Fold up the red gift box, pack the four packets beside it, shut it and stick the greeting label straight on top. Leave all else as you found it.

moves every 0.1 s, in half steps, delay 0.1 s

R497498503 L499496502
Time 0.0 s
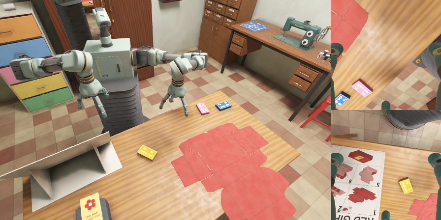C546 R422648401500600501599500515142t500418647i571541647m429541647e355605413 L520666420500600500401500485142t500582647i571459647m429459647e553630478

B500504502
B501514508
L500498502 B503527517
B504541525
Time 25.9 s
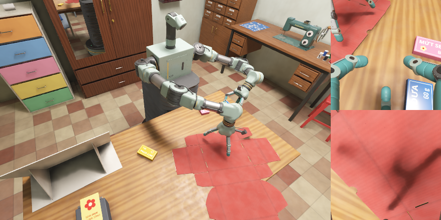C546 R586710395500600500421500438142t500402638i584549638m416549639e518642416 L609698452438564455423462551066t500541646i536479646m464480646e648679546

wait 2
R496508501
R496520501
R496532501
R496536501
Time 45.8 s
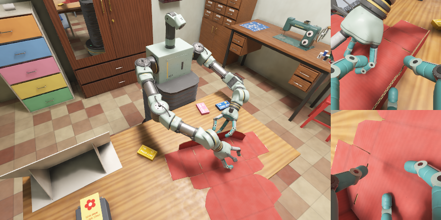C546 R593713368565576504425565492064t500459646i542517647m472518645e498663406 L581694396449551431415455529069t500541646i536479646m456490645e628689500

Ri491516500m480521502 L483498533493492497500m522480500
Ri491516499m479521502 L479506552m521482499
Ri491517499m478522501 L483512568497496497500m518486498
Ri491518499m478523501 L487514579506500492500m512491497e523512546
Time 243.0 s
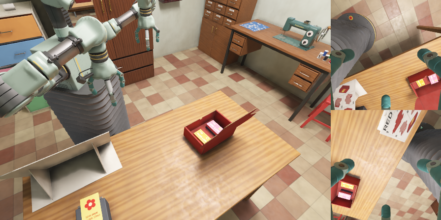C546 R450613383501600500458500591112t500436647i555532647m445532647e407572333 L478612494501600501582499558112t500565647i555468646m444468647e476582559

hold
hold
hold
hold
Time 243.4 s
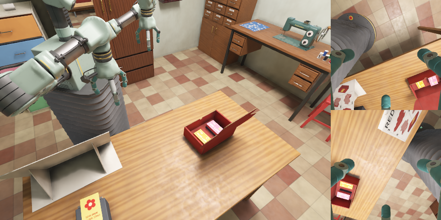C546 R452614384500600500457500590112t500436647i555532647m445532647e407572332 L480614495500600500581500559112t500565647i555468646m444468647e472582559

hold
hold
hold
hold
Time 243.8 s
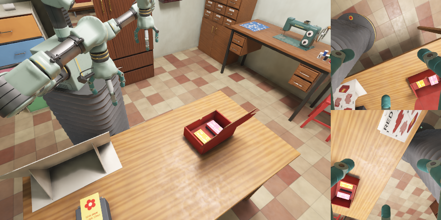C546 R450613383501600500457500590112t500436647i555532647m445532647e406572332 L478613495501600500581499559112t500565647i555468646m444468647e472582559

hold
hold
hold
R486502476500508500500
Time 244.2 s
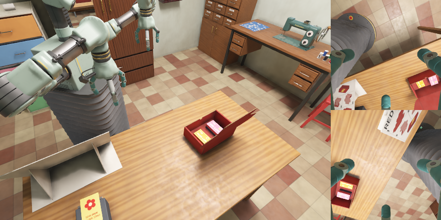C546 R451613384500600500457500590112t500436647i555532647m445532647e407572332 L479613495500600500581500559112t500565647i555468646m444468647e472582559

R476506450500516500500
R462514408500530500500
R449518376500540500500
R438522354500550500500
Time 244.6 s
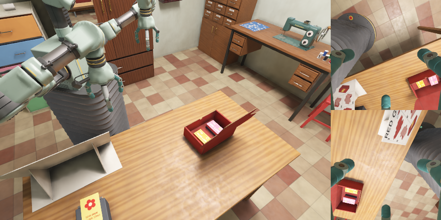C546 R448615374500600500467500594112t500436647i555532647m445532647e401574328 L479613495500600500581500559112t500565647i555468646m444468647e472582559

R433522345500552500500
R432524341500554500500
R432524341498554500500
R432524341498554500500
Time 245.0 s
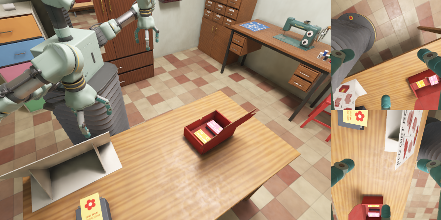C546 R437619349501600501496499600112t500436647i555532647m445532647e381584320 L479613495500600500581500559112t500565647i555468646m444468647e472582559

R433522343498554500500
R435522343498554500500
R435524343498554500500
R435530343497554503500
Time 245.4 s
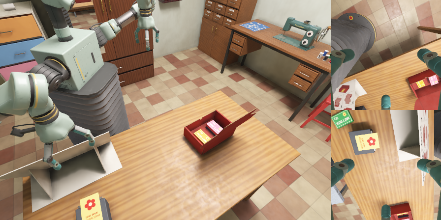C546 R427623322501600501527499596112t500436647i555532647m445532647e366595317 L479613495500600500581500559112t500565647i555468646m444468647e472582559

R438538346497556503500
R445558353497556503500
R454580363498556500500
R462604373498554500500
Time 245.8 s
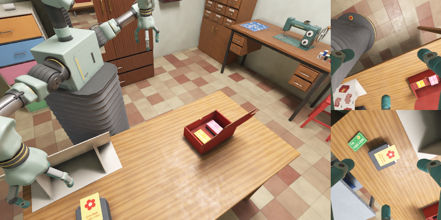C546 R418631297500600501555499583112t500436647i555532647m445532647e359604317 L479613494500600500581500559112t500565647i555468646m444468647e472582559

R469622382498550500500
R473634385496538501500
R478644386496526499500
R484654397496514499500
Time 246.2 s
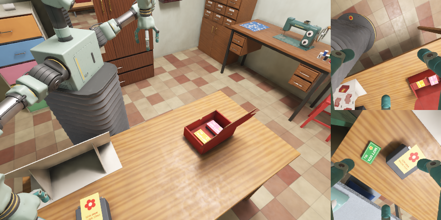C546 R413652277499600502575499566112t500436647i555532647m445532647e358610316 L479613494500600500581500559112t500565647i555468646m444468647e472582559

R490664414
R501672444
R510670471497502497500
R514642491497502497500
